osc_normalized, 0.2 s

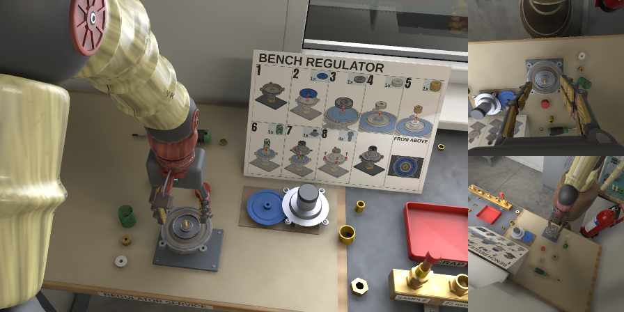R 443 -52 146, 1 1 -100, 6 100 1, 66. Camera -37 -179 950, 61 4 -79, 7 -100 1

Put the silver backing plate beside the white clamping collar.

[0.005, -0.011, -0.024, 0.000, 0.000, 0.000, 0.00]
